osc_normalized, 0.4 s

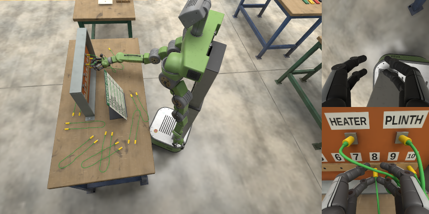R 803 53 941, 82 48 -31, 51 -86 1, 22, tips 18 -19 146, 18 19 147, -18 9 144, -18 -8 144. L -147 275 491, -27 11 -96, 96 1 -27, 40, tips 18 28 147, 18 -28 147, -18 -28 147, -18 28 147. Base. Camera -42 848 2112, 12 -48 -87, -93 -37 8

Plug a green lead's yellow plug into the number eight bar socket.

[0.074, 0.059, 0.029, 0.000, 0.000, 0.000, 0.66, 0.000, 0.000, 0.000, 0.000, 0.000, 0.000, 0.000, 0.000, 0.000, 0.000, 0.000, 0.000, -0.006, -0.004, 0.000, 0.000, 0.000, 0.000, 0.36, 0.000, 0.000, 0.000, 0.000, 0.000, 0.000, 0.000, 0.000, 0.000, 0.000, 0.000, 0.000, -0.003, -0.002, -0.003]
